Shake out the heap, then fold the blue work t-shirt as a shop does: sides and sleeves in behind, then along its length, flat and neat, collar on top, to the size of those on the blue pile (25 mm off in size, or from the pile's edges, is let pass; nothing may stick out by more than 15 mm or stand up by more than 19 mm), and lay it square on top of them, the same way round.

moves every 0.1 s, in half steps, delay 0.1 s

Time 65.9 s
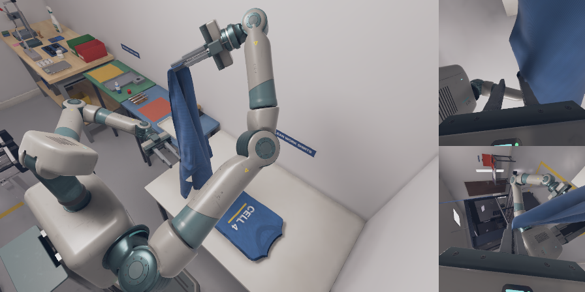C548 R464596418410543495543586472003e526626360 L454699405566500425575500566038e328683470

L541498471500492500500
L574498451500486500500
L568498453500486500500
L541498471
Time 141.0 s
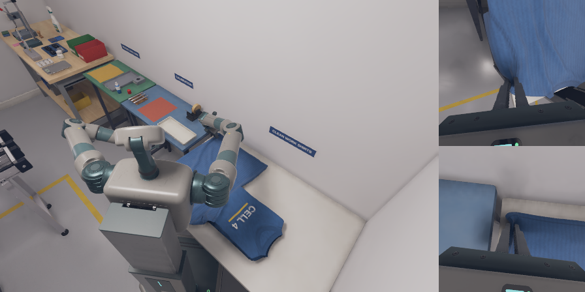C548 R496819561528592527570500428012e520725475 L401819470522595477566468432013e312715473

hold
R503502496500500500494 L503498496500500500494
R503502496500500500494 L503498496500500500494
hold
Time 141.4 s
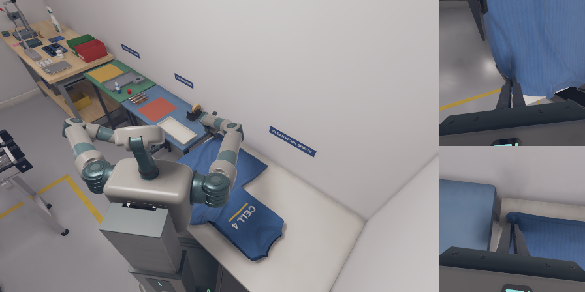C548 R496819561528592527570500428004e520725475 L401819470521595479567470432005e312715473

hold
hold
hold
hold
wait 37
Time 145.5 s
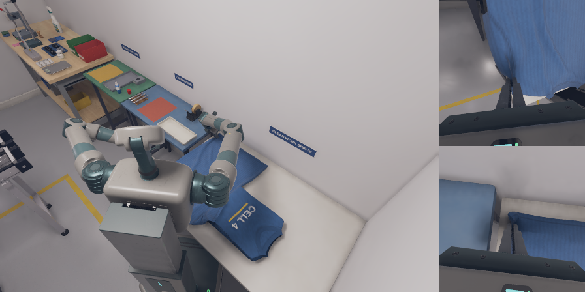C548 R497819561528592527570500428004e520725475 L401819469521595479567470432005e313715473

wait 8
R505494493 L504490494502500504500
R508484489 L508478489504500505500
R514472487 L515466481508500507500
R518464482 L520458477509500509500
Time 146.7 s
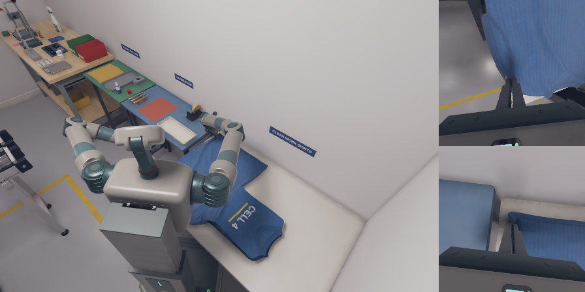C548 R497818560528592527570500429004e521725475 L402817469520596480567472431005e313714474

R521462479 L523456473509500509500
R523464478 L524458472509500509500
R526466476501500502500 L526462472512500512500
R527470473502500504500 L527464469513500514500
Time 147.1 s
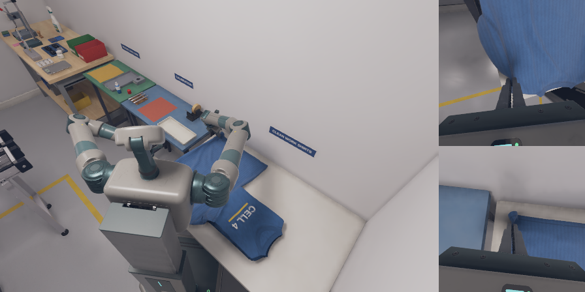C548 R501812557528592528570500429004e528720474 L405810464514598485568480430005e317711477

R529470473 L528466466516500514500e572484543
R532472471504500503500 L528470466516500514500
R532478469504500505500 L529474468516500514500
R530484470504500505500 L527482469513500514500
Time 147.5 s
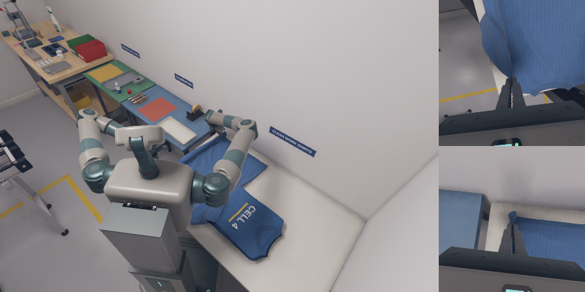C548 R506807553526592529570503429004e537716471 L410804459506600495570492429005e328709484

R527490473505500506500 L525488470513500514500
R524494477509500509500 L522494472513500514500
R521498479510500511500 L521500474514500515500
R518502478510502511500 L520502477514500515500
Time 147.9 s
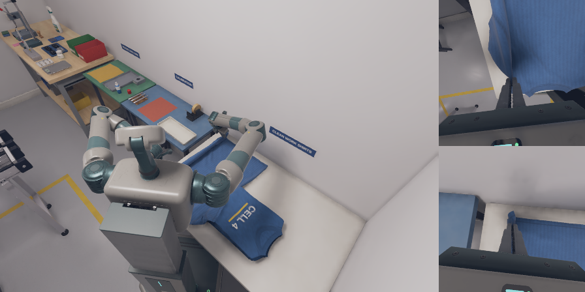C548 R510806549522592533570509429004e547715467 L414803455498600503570504429005e343709491

R514502482509500509500 L517504480512500512500
R511504486508500507500 L513504485511502508500
L506502490507500505500
hold
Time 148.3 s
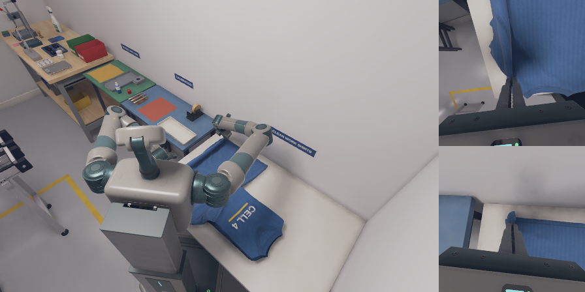C548 R513806546518591538569516429004e555716462 L417803452491599510569514429005e359712494

R498498496
hold
hold
hold
hold
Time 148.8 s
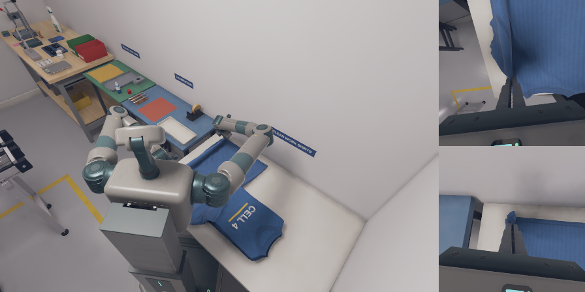C548 R513807546517591538569516429004e556716461 L418803452490599511569515429005e361713495

hold
L496500497
hold
hold
L498500496
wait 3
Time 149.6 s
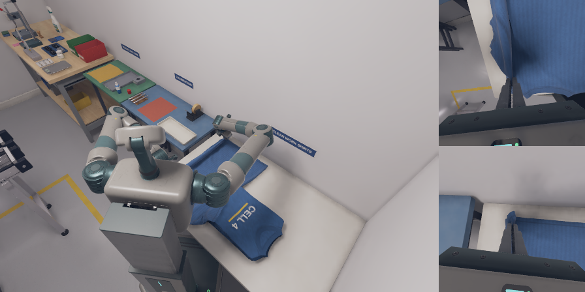C548 R513807546517591538569516429004e556716461 L417804451490599511569515429005e361713495

hold
R499498498501500502500
R504500494504500503500 L501500497498500505500
R506502490505500506500 L504500494496498511500
R511506486508500507500e524504481 L507502492494498516500
R514508484509500509500 L510506488492496520500
